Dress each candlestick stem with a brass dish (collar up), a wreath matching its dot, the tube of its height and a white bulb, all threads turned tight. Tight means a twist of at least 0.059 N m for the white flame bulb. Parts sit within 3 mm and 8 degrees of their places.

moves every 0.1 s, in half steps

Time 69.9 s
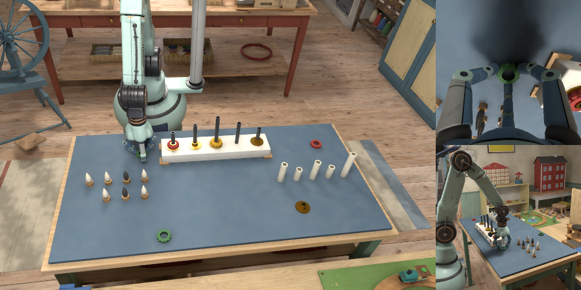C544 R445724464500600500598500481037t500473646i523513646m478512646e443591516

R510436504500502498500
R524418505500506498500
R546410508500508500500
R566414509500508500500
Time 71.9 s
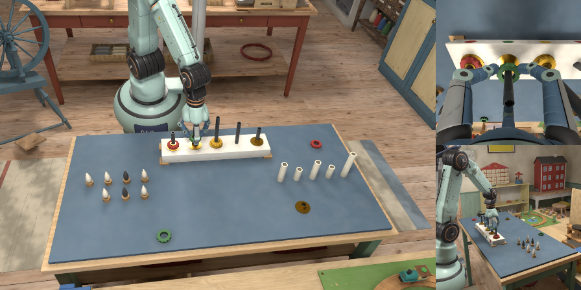C544 R493708471501600500594499465037t500473646i523513646m478513646e448589521

R500508500
hold
hold
hold
R498502502
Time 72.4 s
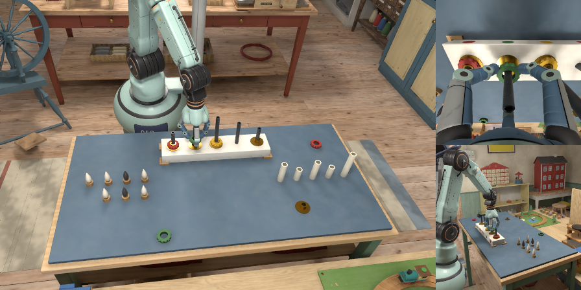C544 R493709471501600500594499465037t500473646i523513646m478513646e449589520

R498506502
R498508500
R500508500
R500510500
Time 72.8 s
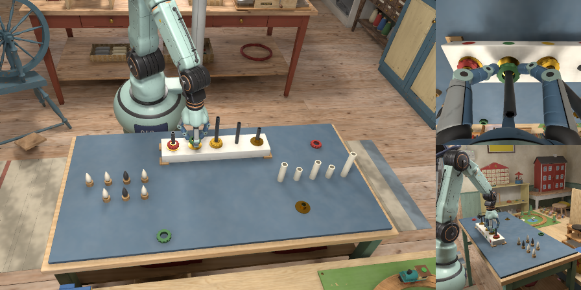C544 R493711471501600500594499465037t500473646i523513646m478513646e449590520

R500510500
R500510500
R500510500
R500508500
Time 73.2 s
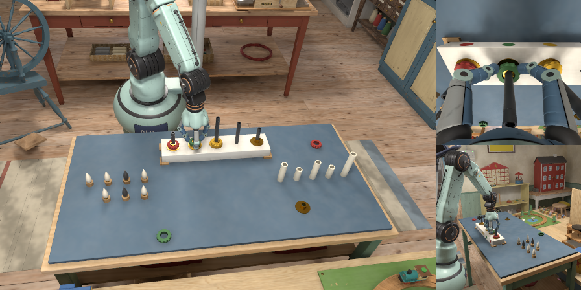C544 R493713471501600500594499465037t500473646i523513646m478513646e450590518

R500510500
R500508500t500504499i493497498m506497498
R500504500500498500500t500500501i499500500m501500500
Rt500498500i502501500m498501500
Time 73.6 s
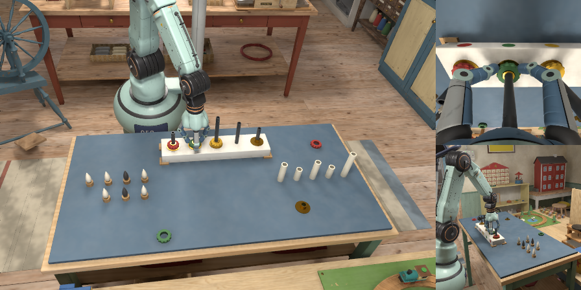C544 R493715471501600500594499466038t500473646i524513646m477513646e451591517

Rt500496500i503502500m497502500
Rt500493500i506503500m493504500
Ri506503500m493504500
Rm495503500
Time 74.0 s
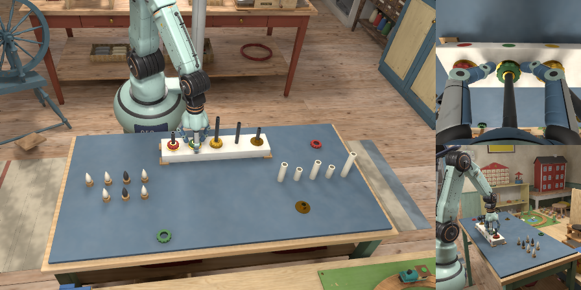C544 R493715471501600500594499466051t500466646i529516646m471517646e451591517

hold
R500486500
R500464500
R500442500
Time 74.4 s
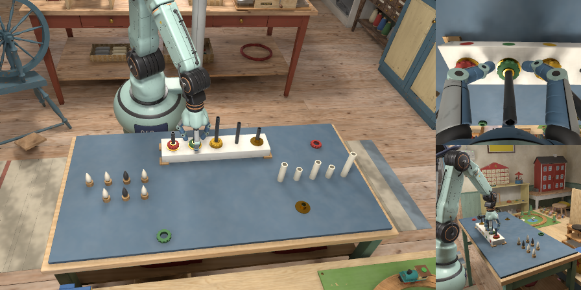C544 R493712471501600500594499466055t500465646i531517646m469518646e449590520

R500426500
R498420502
R500418500t500498500i501501500m499501500
R495430486
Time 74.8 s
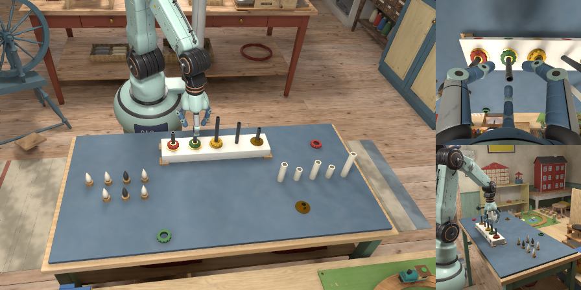C544 R493694471501600499594499466055t500465646i531517646m469518646e442587528

R487446469
R477472441
R472496411
R471512391
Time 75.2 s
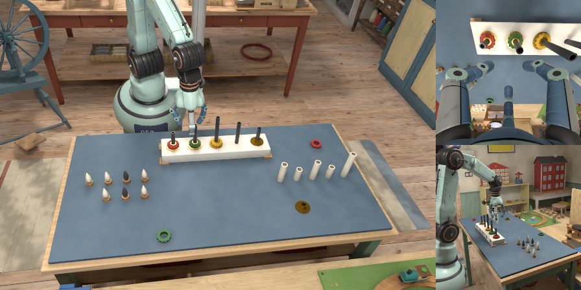C544 R488687458501600500594499466058t500463646i532518646m468519646e444588525

R471520387
R475524387
R477526389
R479530387
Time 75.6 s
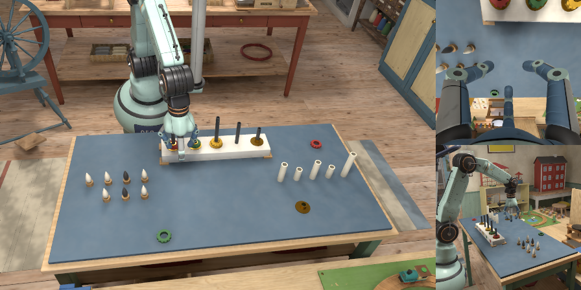C544 R482691434501600501594499466058t500463646i532518646m468519646e451595508

R481532387498502502500
R485532389
R485534391
R487540390
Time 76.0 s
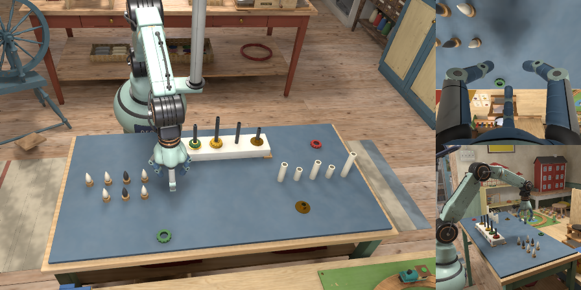C544 R479697412501600501594500465058t500463646i532518646m468519646e454607488

R489544388
R491550396
R492560404
R495560428
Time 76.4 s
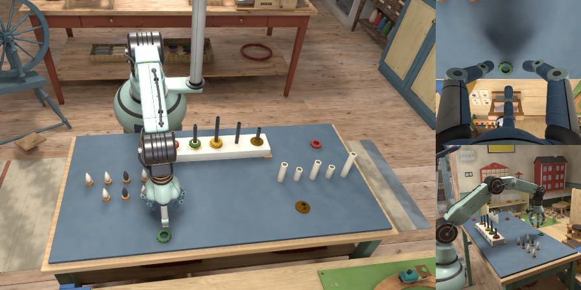C544 R476709387500600501594500465058t500463646i532518646m468519646e456629469

R498552458
R501534482
hold
hold
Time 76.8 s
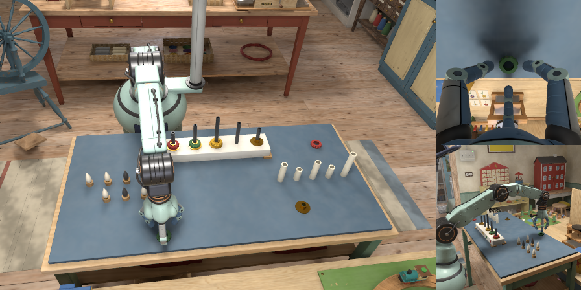C544 R475716381500600500594500465058t500463646i532518646m468519646e457637464

R502502500
R502516500
R500530500
R500532500
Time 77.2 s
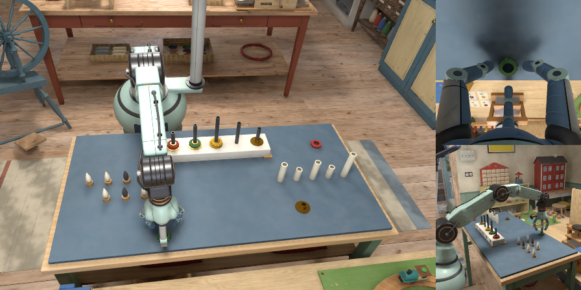C544 R476720381500600500594500465058t500463646i532518646m468519646e457638464

R500528500t500506500i496498500m504497500
R500524500t500512500i490495500m510494500
R500518500t500512500i490495500
R500510500t500501500i499500500m501499500
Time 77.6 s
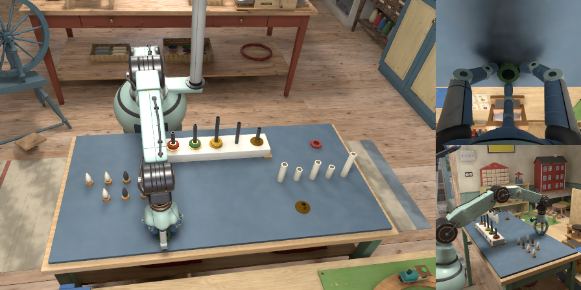C544 R476724381500600500594500465044t500471647i526515646m474515646e457640463

Rt500504498i495497498m505497498
Rt500508497i490494496m510494496
Rt500512496i486492495m514492495
hold
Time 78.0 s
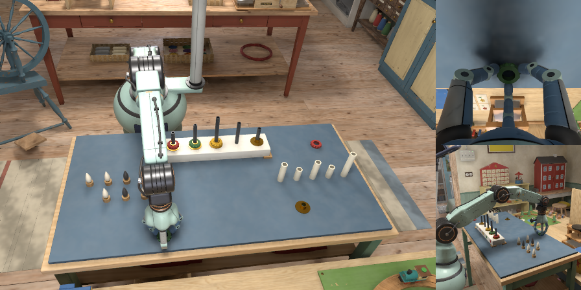C544 R476725381500600500594500465037t500474646i523514646m477514646e457640463

hold
Ri489492495
hold
hold
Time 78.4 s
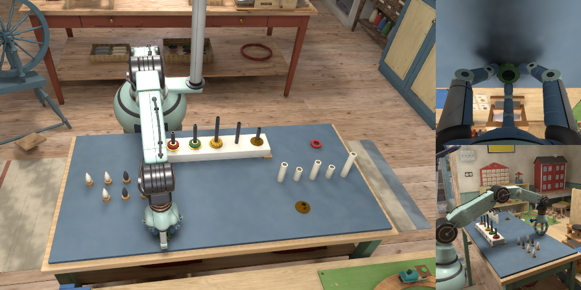C544 R476725381500600500594500465037t500474646i523514646m477514646e457640463

R502480504
R508458510
R526442533
R543434558
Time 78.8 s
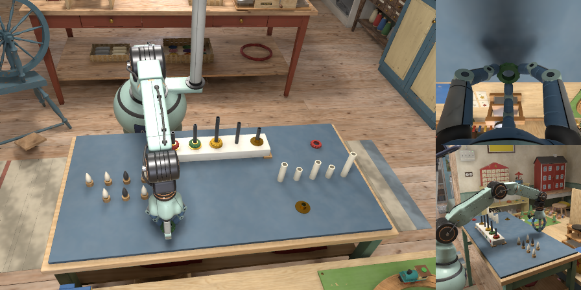C544 R480716386501600500594499465037t500474646i523514646m477514646e458634467

R558432577
R564442585
R568450591
R570456593
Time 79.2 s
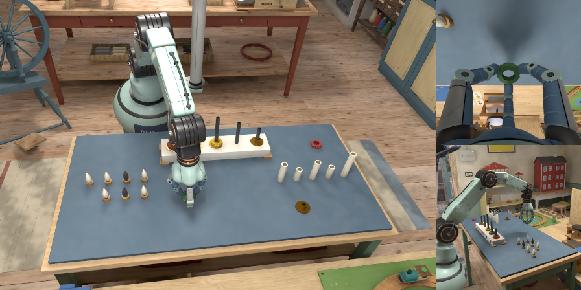C544 R494703405500600499594499465037t500474646i523514646m477514646e461616481

R573460597
R573464597
R575466597
R575468597
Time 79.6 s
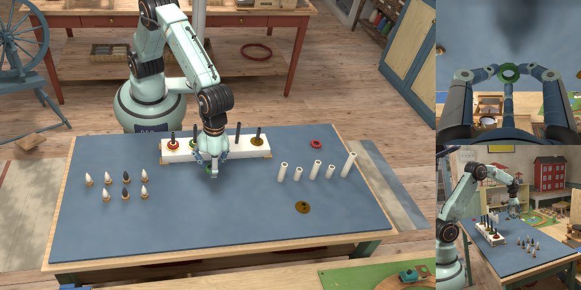C544 R510695427500600499594500465037t500474646i523514646m477514646e464605494

R575472597
R573474597m511492495
R573476597
R575478599500502498500
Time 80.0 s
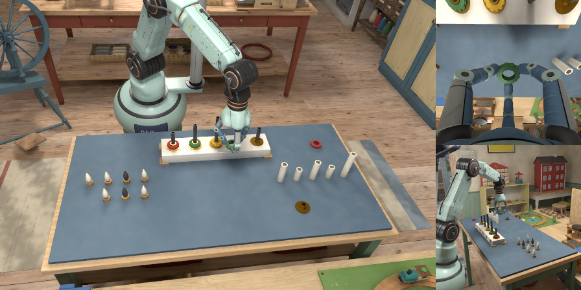C544 R526689448500600499594500465037t500474646i523514646m477513646e466599505

R575484599
R577488599
R577498599
R574510595
